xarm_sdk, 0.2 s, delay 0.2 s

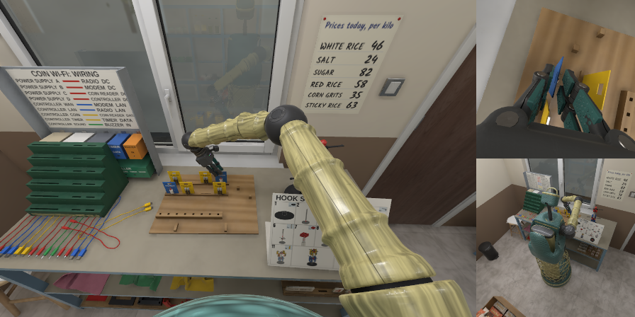R 830 123 116, 4 -47 -88, -100 -1 -5, 18. Base. Camera 136 1 772, 78 1 -63, 1 -100 0
arm.set_servo_cartesian([830.2, 122.5, 116.3, -177.1, -28.1, -91.1])
arm.set_gripper_position(137)
base.move(0.0, 0.0, 0.0)

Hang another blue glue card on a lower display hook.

arm.set_servo_cartesian([830.5, 122.4, 116.5, -177.1, -28.1, -91.0])
arm.set_gripper_position(0)
